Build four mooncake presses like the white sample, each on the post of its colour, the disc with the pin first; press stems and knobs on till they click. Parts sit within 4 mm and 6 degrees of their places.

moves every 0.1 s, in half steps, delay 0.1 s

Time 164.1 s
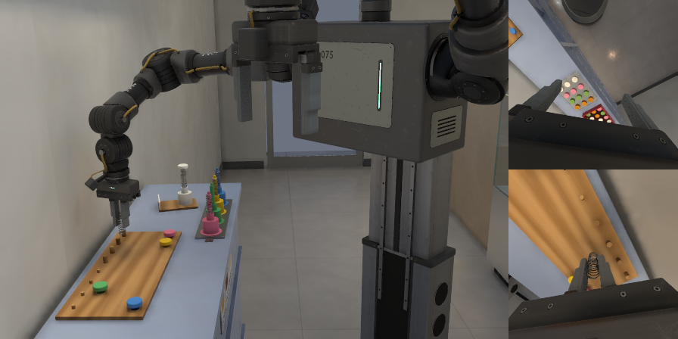C516 R403637606499600500408499538019e431536646 L501534425500600500566500425110e562462446

R590470592500500498500
R590470592
R589470590
R592470591e597474586
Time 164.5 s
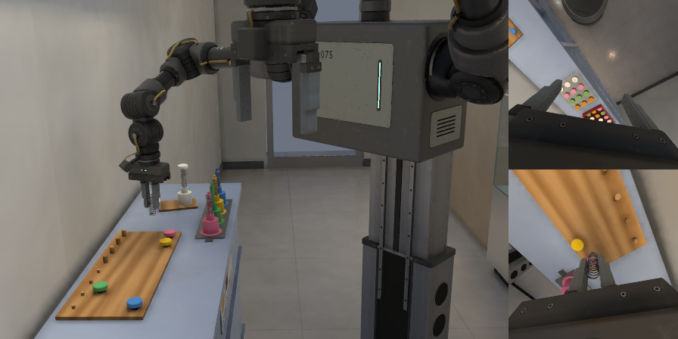C516 R421631625499600500408499538019e447531668 L501534425500600500566500425110e562462446

R590470592e606476582
R590470592e617478577
R587470590
R587472590
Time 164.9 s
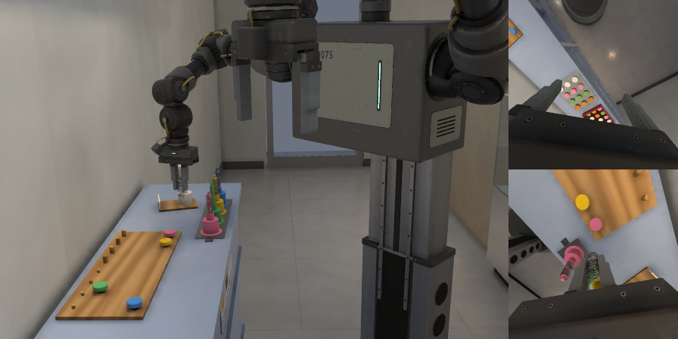C516 R440624644499600500408500538019e469526685 L501534425500600500566500425110e562462446

R586472586e628470543
R575478574e614478530
R560488560
R531500536
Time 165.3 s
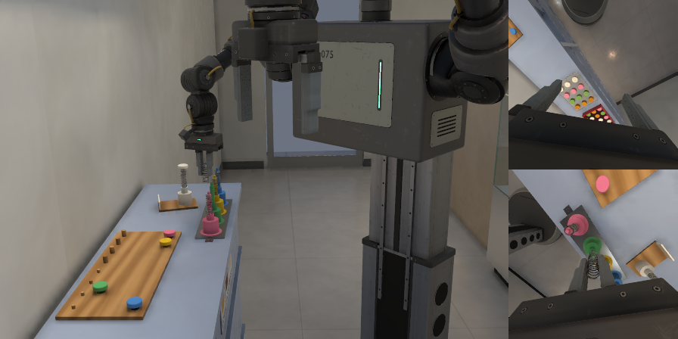C516 R457619661499600500408500538019e495520694 L501534425500600500566500425110e562462445

R509508512
R498510500
hold
hold
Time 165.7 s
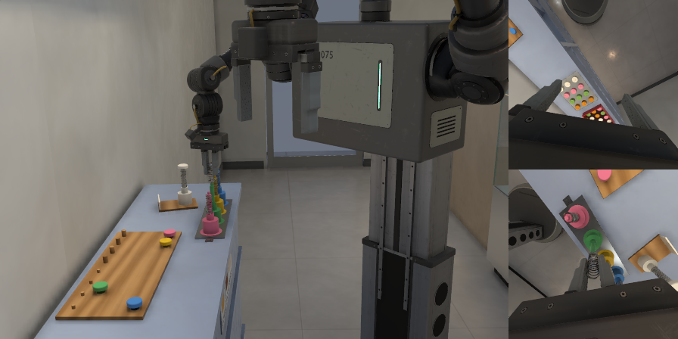C516 R459621664500600500408500538019e501519695 L501534425500600500566500425110e562462446

hold
hold
hold
R500506500
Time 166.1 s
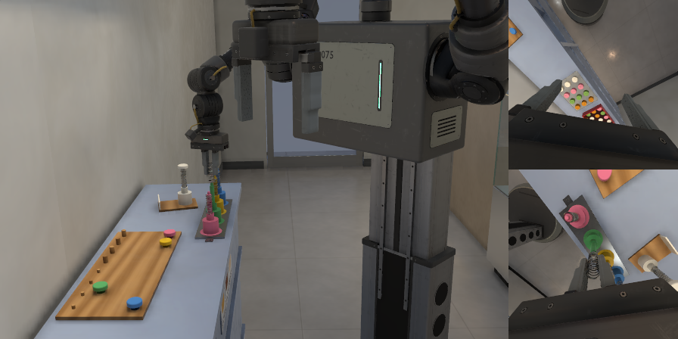C516 R459621664500600500408500538019e500519695 L501534425500600500566500425110e562463446

R500514500
R500522500
R500524500
R500516500
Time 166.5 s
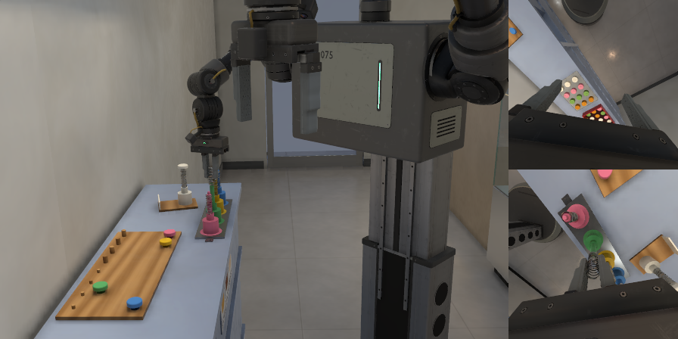C516 R459624664500600500408500538019e500520695 L501534425500600500566500425110e562463446

hold
hold
hold
R502520500
R500544500e485530499
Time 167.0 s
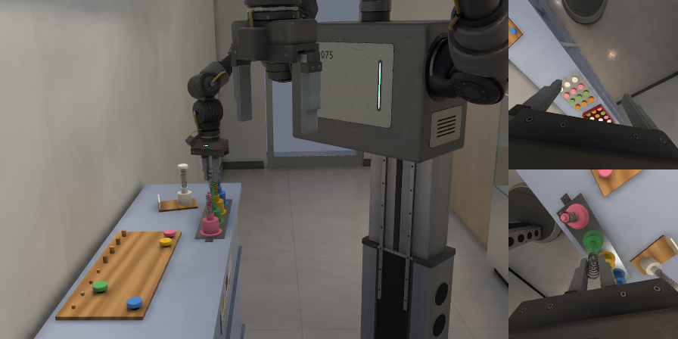C516 R459626664500600500408500538019e499521695 L501534425500600500566500425110e562463446

R500558500e485538499
R498554500
R500542500
R500524500
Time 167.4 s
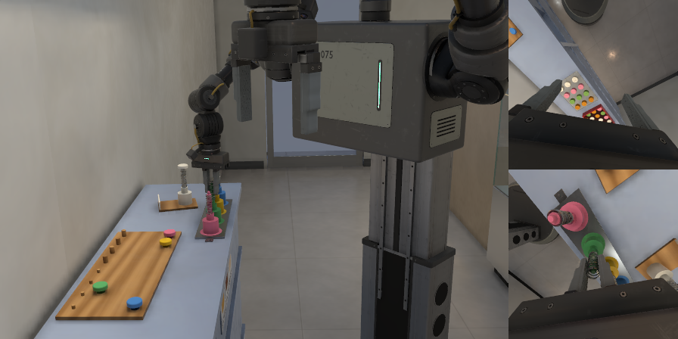C516 R459637664500600500408500538019e496527695 L501534425500600500566500425110e562463446

R502510500
R502502500
hold
hold
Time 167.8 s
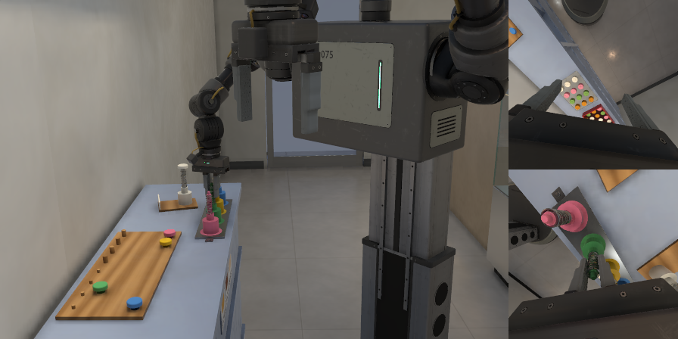C516 R459639664500600500408500538019e495529695 L501534425500600500566500425110e562462446

hold
R500500500500500500517
hold
hold
hold
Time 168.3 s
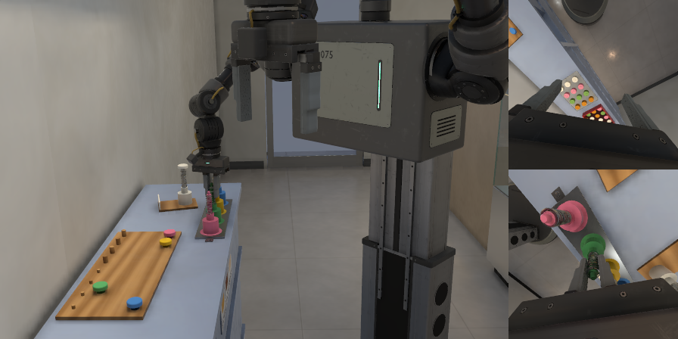C516 R459639664500600500408500538020e495529695 L501534425500600500566500425110e562462446

hold
hold
hold
hold
R500472500
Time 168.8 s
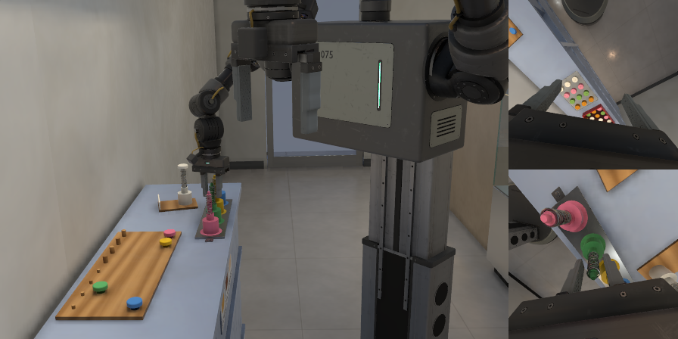C516 R459639664500600500408500538036e495529695 L501534425500600500566500425110e562462446

R500444500
R501430498e521466503
R498434492500500500516e517470502
R478448460e471486492
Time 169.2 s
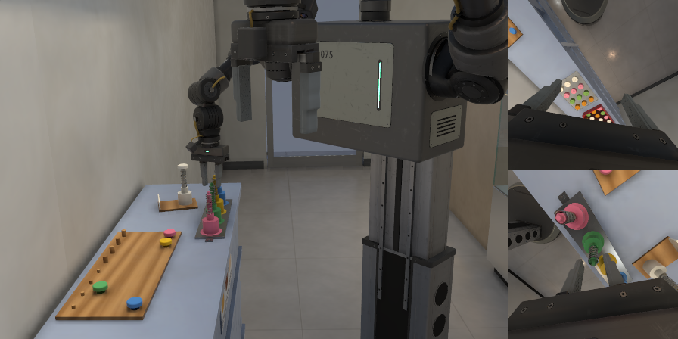C516 R459628664500600500408500538036e498524695 L501534425500600500566500425110e562462446

R457468422e422498482
R440494395e381516467
R434516386e361528451
R436526386e360530439
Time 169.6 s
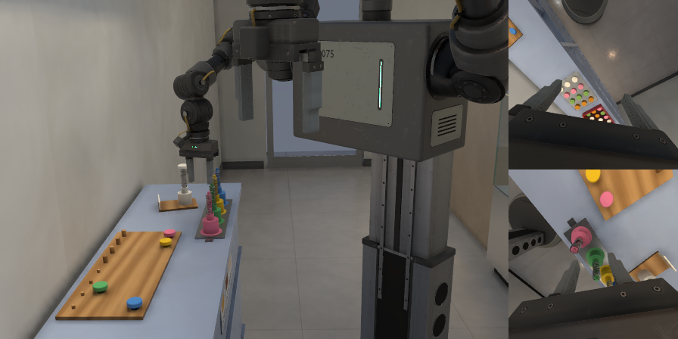C516 R450623648500600500408500538052e485523692 L501534425500600500566500425110e562462445

R438528385e364528423
R442528386
R440528387
R438530385
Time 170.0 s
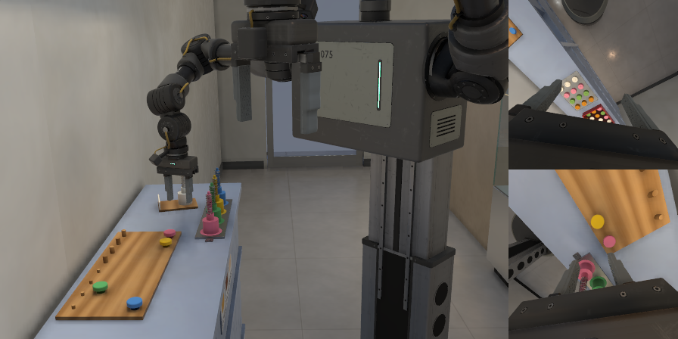C516 R437629624500600500408500538052e456529676 L501534425500600500566500425110e562462445

R438530385
R438530387e418522388
R438530385e427520384
R438528387e439520383
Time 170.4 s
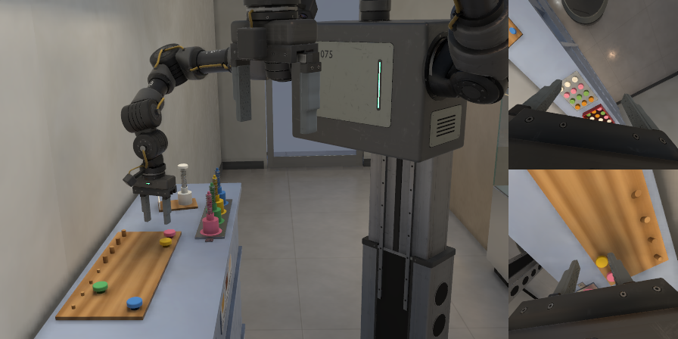C516 R424636600500600500408500538052e436534654 L501534425500600500566500425110e562462445

R438528385
R438528387
R440530387
R438530385
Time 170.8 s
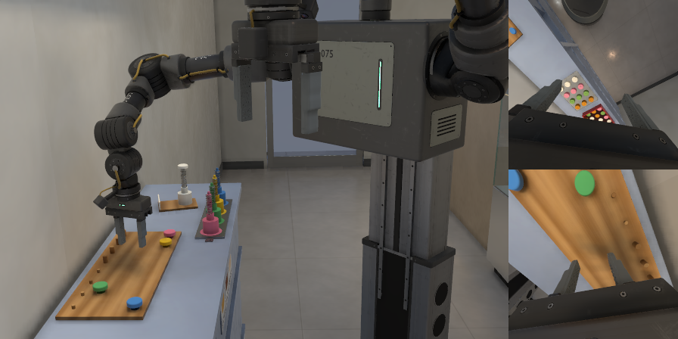C516 R411642577500600500408500538052e425539629 L501534425500600500566500425110e562462445

R439528389
R449524407
R460520427
R478510460
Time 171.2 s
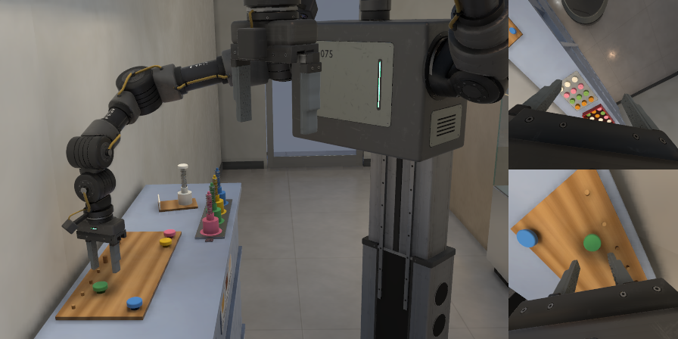C516 R400648555501600500408500538052e422545604 L501534425500600500566500425110e562462445

hold
hold
hold
R498500500
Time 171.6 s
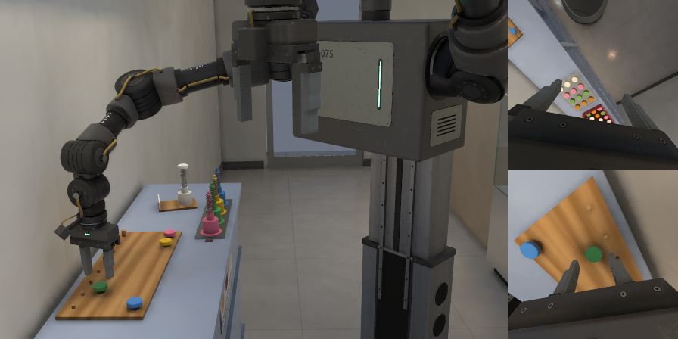C516 R398649552500600500408500538052e422546597 L501534425500600500566500425110e562462445

hold
hold
R500522500
R500540500
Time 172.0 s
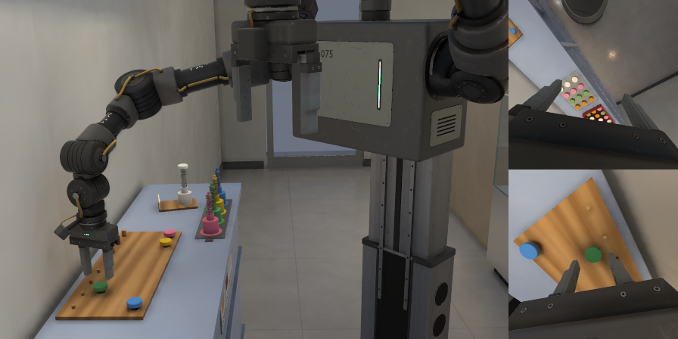C516 R398649552500600500408500538052e422546597 L501534425500600500566500425110e562462445

R500538500
R498520500
R500516500
R502516500
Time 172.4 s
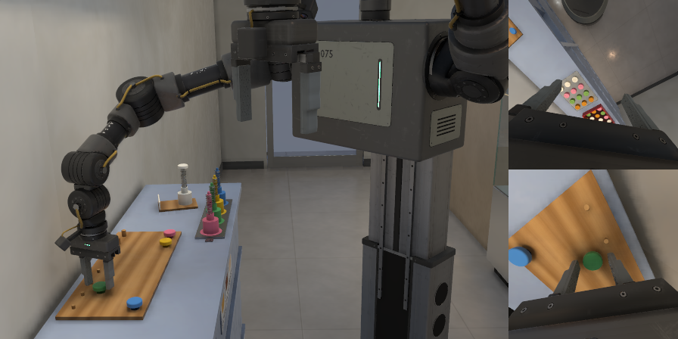C516 R397656552500600500408500538052e423551595 L501534425500600500566500425110e562462445

R500510500
hold
R500500500
R500500500500500500474
hold
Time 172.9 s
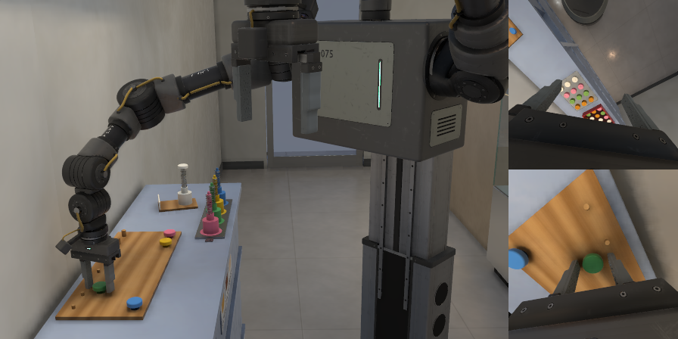C516 R397658552500600500408500538052e424552594 L501534425500600500566500425110e562462445

hold
hold
hold
hold
hold
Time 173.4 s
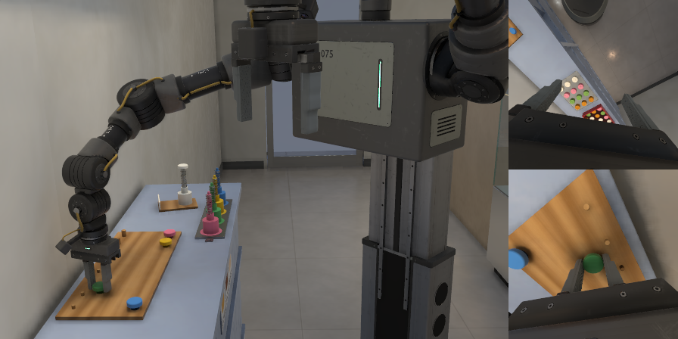C516 R397658552500600500408500538034e424552594 L501534425500600500566500425110e562462445

hold
R500480500
R506462507
R522454540e488460562
R544460580e491460599
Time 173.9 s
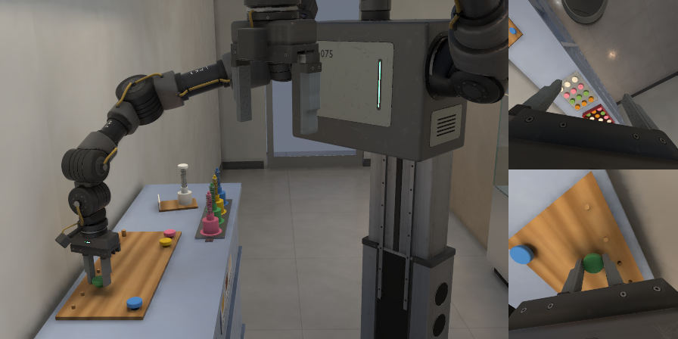C516 R398653553500600500407500538034e423550596 L501534425500600500566500425110e562462445

R558462605
R562466613
R563466617
R564466614
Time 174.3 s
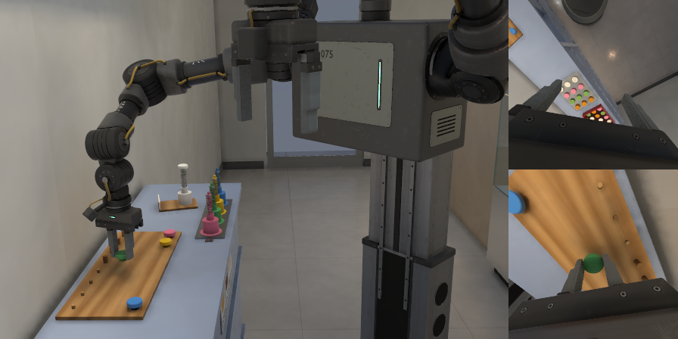C516 R410645574499600500408499538034e423542619 L501534426500600500566500425110e562462445

R564466612
R564466612
R564466612
R562466613
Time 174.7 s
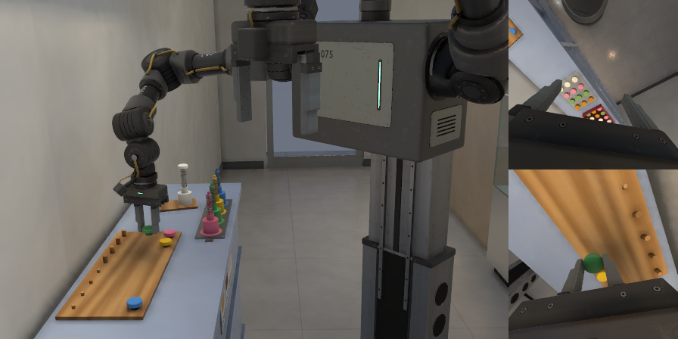C516 R423638597499600500408500538034e431537645 L501534425500600500566500425110e562462445

R562466615
R562468615
R564468612
R564466612e618472597
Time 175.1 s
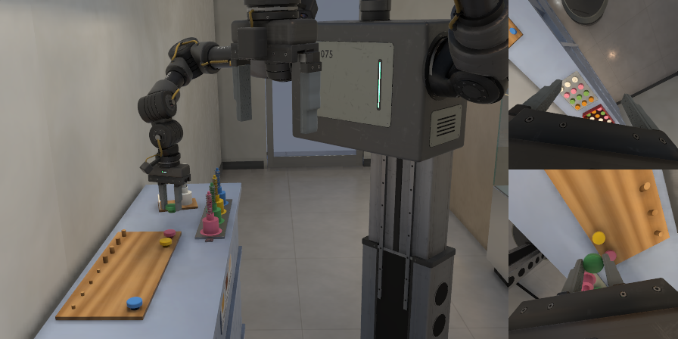C516 R435631621500600500408500538034e448531669 L501534425500600500566500425110e562462445

R564466612e629474591
R564472614e634476577
R562478615e634470562
R562486615e633474548
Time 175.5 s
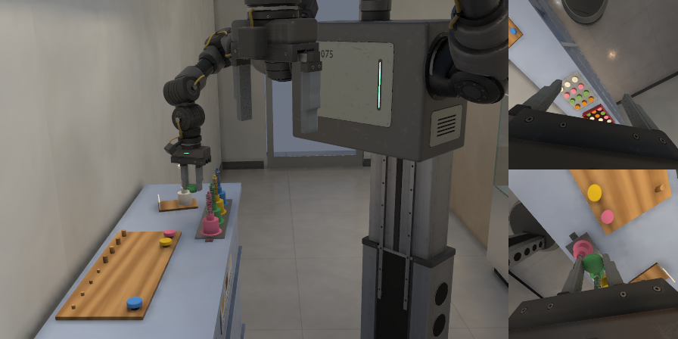C516 R449625645500600500407500538034e473525687 L501534425500600500566500425110e562462446

R554490596e613476533
R542496574e585486519
R522504542
R506512515
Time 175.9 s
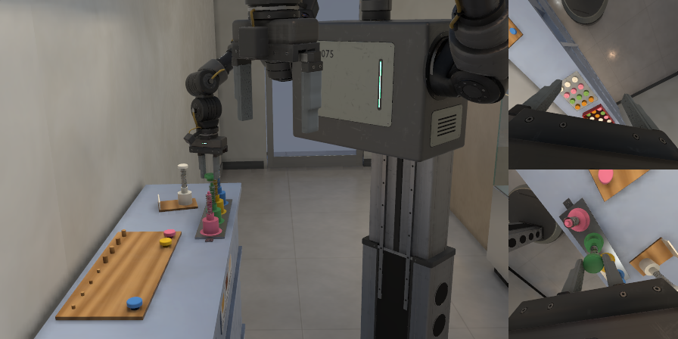C516 R459623663500600500408500538034e497520695 L501534425500600500566500425110e562462445

hold
R498504499
hold
hold
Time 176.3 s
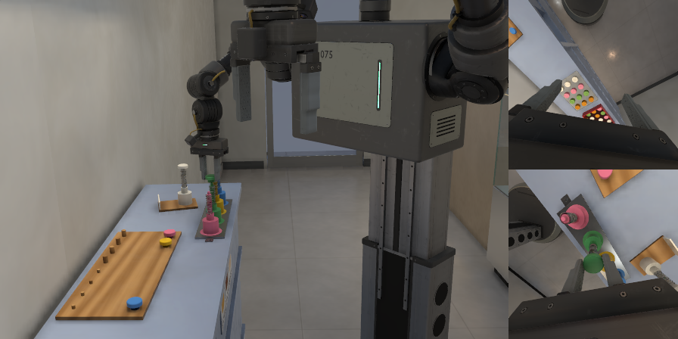C516 R459625664500600500407500538034e499521695 L501534425500600500566500425110e562462446

hold
R502502500
R500506500
R500510500
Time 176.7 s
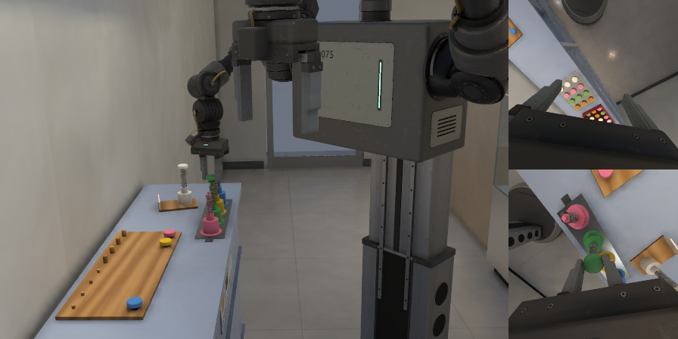C516 R459625664500600500408500538034e499521695 L501534425500600500566500425110e562462446

R500512500
hold
hold
R502500500
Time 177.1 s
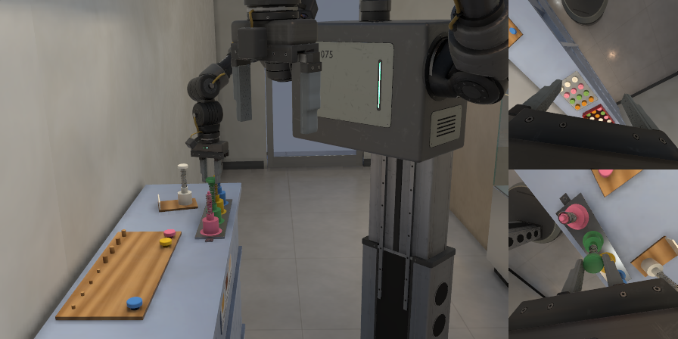C516 R459627664500600500407500538034e498522695 L501534425500600500566500425110e562462446

hold
R500500500
R500504500
R500510500
R500518500
R500528500
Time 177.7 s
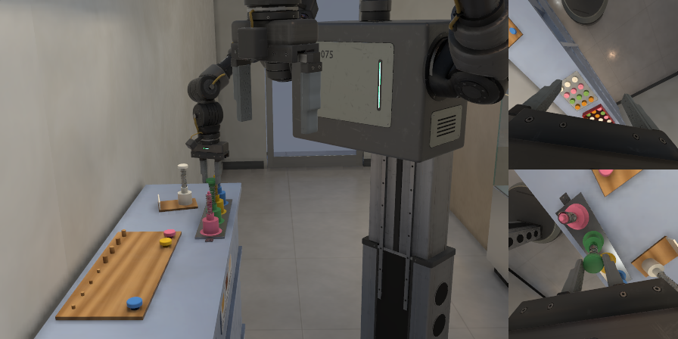C516 R459628664500600500408500538034e498522695 L501534425500600500566500425110e562462446

R500534502
hold
R499524504
R497510505
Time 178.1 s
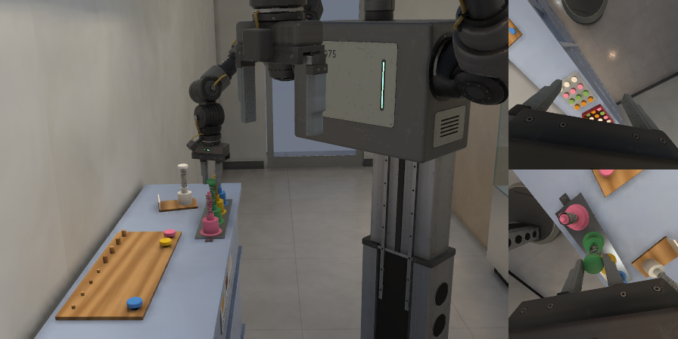C516 R460629663499600501408499538034e497523695 L502534424500600500566501425110e562462445

R497500505e504502501
R499490504
R500486500
R502488500
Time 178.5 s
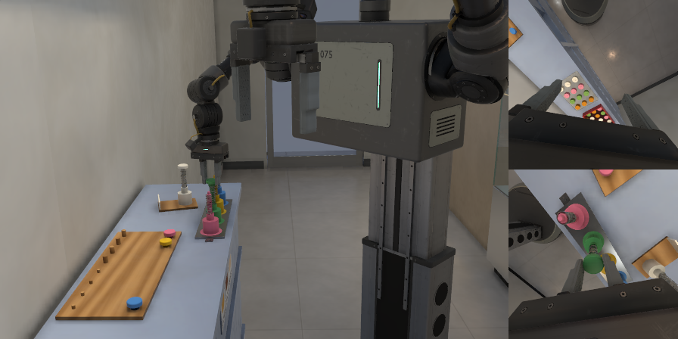C516 R459628664501600499408501538034e498522695 L500534426500600500566500425110e562462445

hold
hold
hold
hold
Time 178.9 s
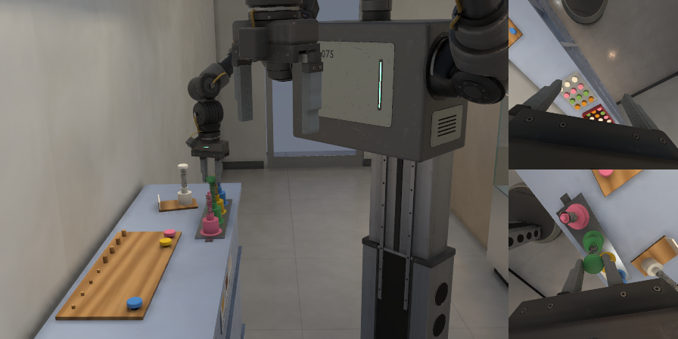C516 R460627664500600500408500538034e498522695 L501534425500600500566500425110e562462445

hold
hold
R501504498
R500510498500500500518
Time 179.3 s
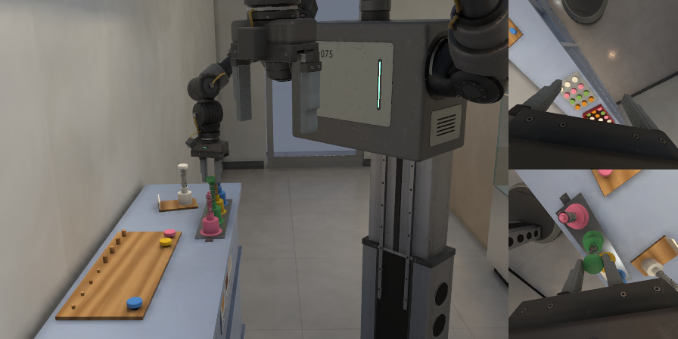C516 R459627664500600500408500538034e498522695 L501534425500600500566500425110e562462445

hold
hold
hold
R502500500
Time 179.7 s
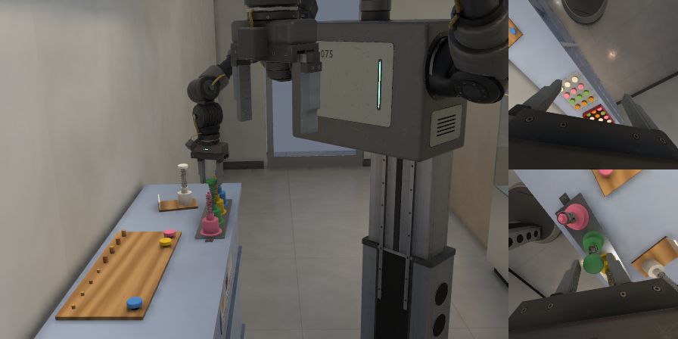C516 R459628664500600500408500538052e498522695 L501534425500600500566500425110e562462445

hold
hold
hold
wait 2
R500476500
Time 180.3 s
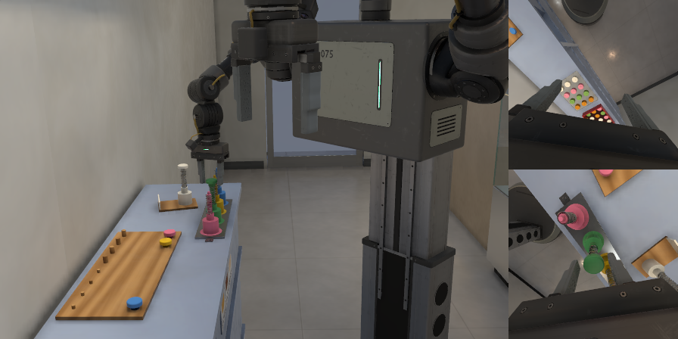C516 R459628664500600500408500538052e498522695 L501534425500600500566500425110e562462445

R497454495
R480452468
R458470436e433500485
R445500415e399520475
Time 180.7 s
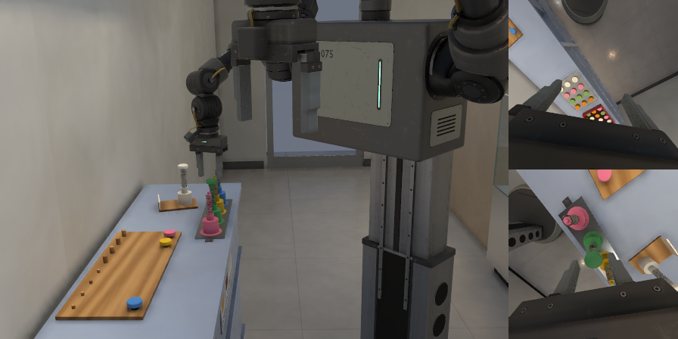C516 R458621662500600500408500538052e497519695 L501534425500600500566500425110e562462445

R437528408e380534461
R439548410e375540452
R443556415
R448562420
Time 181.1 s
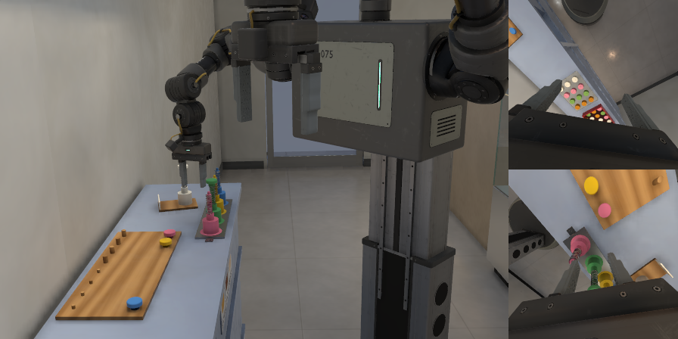C516 R446625644500600500408500538052e474524687 L501534425500600500566500425110e562462445

R451566423
R451568423
R451568425
R458560436
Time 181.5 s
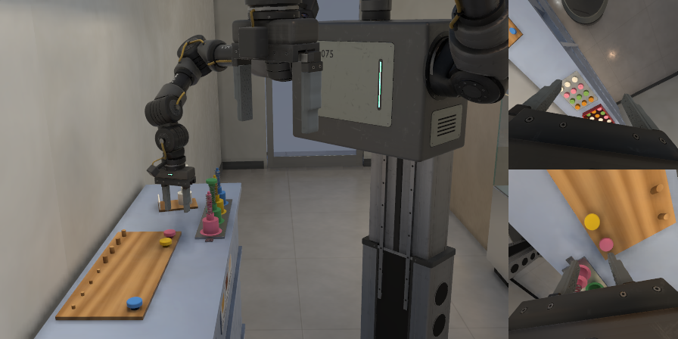C516 R435639627500600500408500538052e451531672 L501534425500600500566500425110e562462445

R468544450
R483524471
hold
hold
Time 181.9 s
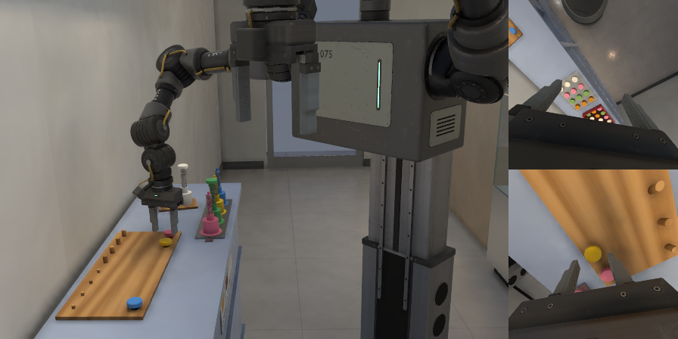C516 R428649616500600500407500538052e440536659 L500534425500600500566500425110e562462445

R500498502
hold
hold
hold
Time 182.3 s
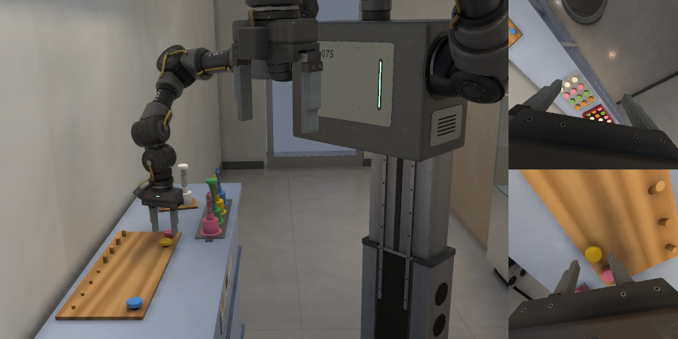C516 R428649617500600500408500538052e440536659 L501534425500600500566500425110e562462445

R498500500
hold
hold
hold
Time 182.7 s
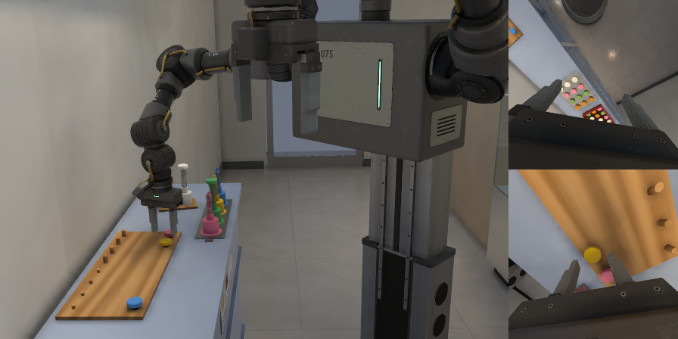C516 R428649617500600500408500538052e440536659 L501534425500600500566500425110e562462445

hold
R500520498
R501538498
R502536500
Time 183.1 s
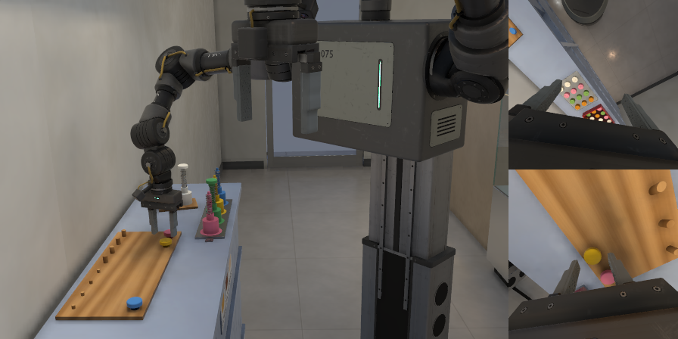C516 R427652616500600500408500538052e439537658 L501534425500600500566500425110e562462445

R500522500
R500516500
R500514500
R500510502
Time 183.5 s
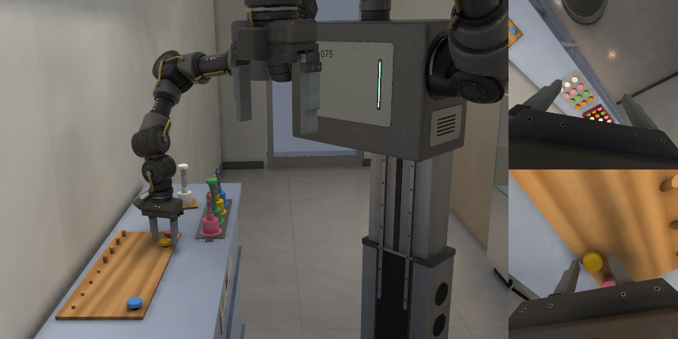C516 R427657616500600500408500538052e438539656 L501534425500600500566500425110e562462445

hold
hold
R500500498500500500473
hold
hold
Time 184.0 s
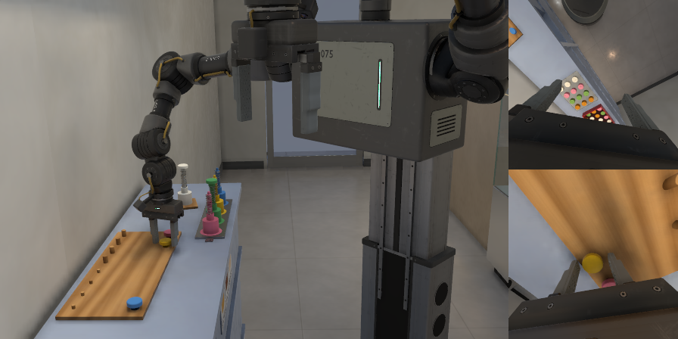C516 R427658616500600500408500538052e437540655 L501534425500600500566500425110e562462445

hold
hold
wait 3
R502480500
R503460505
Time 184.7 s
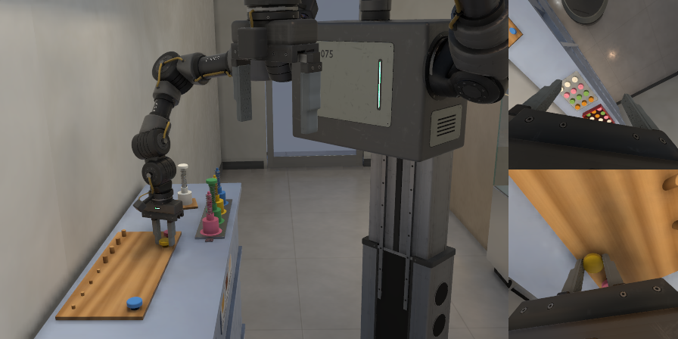C516 R427658616500600500408500538034e437540655 L501534425500600500566500425110e562462445

R517444535
R533440568
R544434590
R548432596
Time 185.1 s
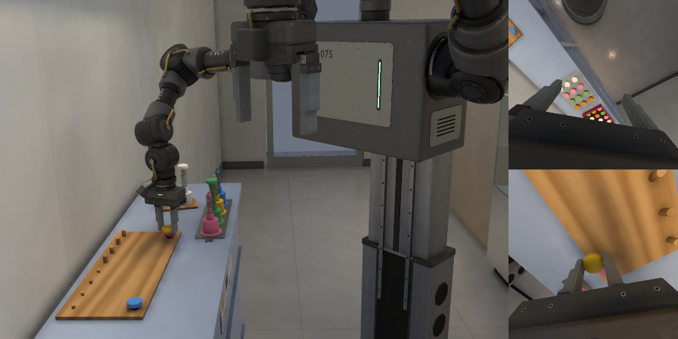C516 R431648623500600500408500538034e444534665 L501534425500600500566500425110e562462445

R548432596e610462591
R546430596e620468582
R545432594e622468570
R548432598e620462556
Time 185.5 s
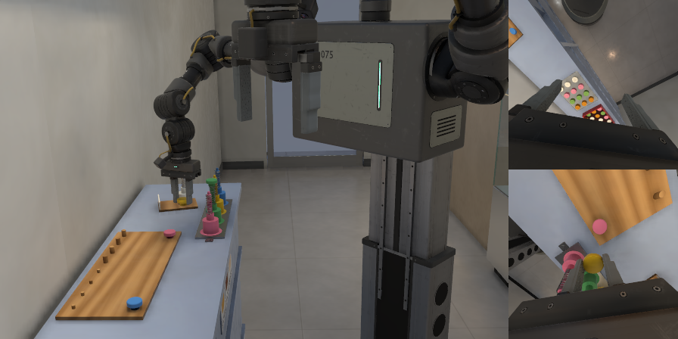C516 R440633643499600500408500538034e467526684 L501534425500600500566500425110e562463446

R548444599e615462542
R549458603e608462532
R551480609e602470523
R550500607e586480514
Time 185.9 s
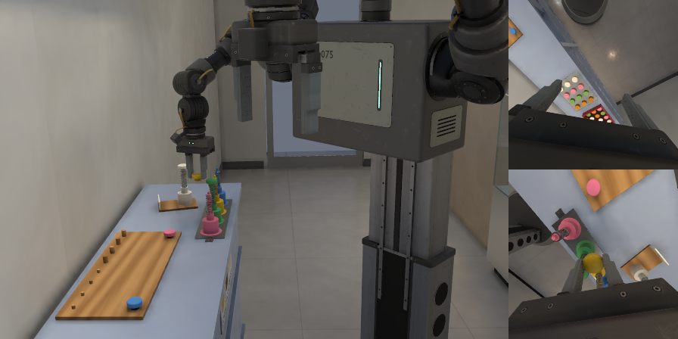C516 R450621664500600500407500538034e491518693 L501534425500600500566500425110e562462445

R543510595e570492510
R534514574
R520516540
R508514515
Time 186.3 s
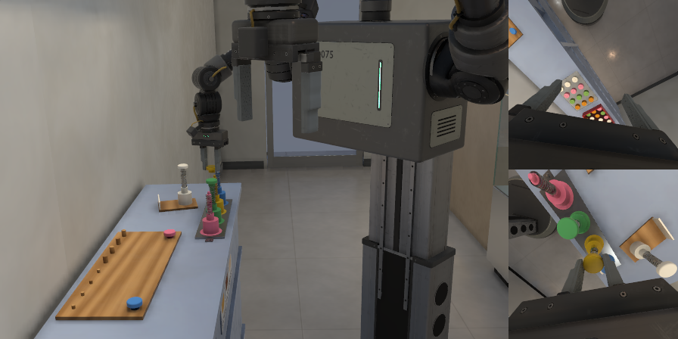C516 R459622683500600499408500538034e506516696 L501534425500600500566500425110e562462446

R500508500
hold
R500500500
hold
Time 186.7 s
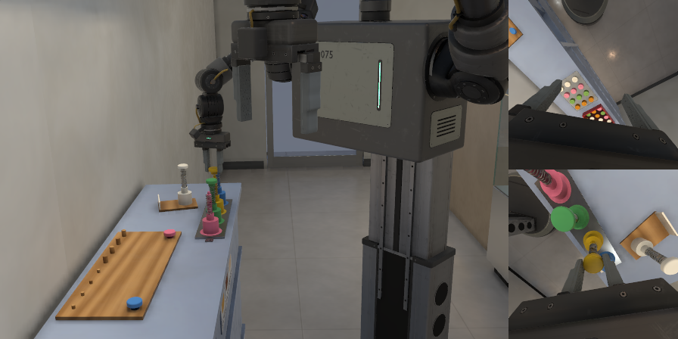C516 R460624685500600500407500538034e507516696 L501534425500600500566500425110e562462446

hold
hold
R500502500
R500506500
R500510500
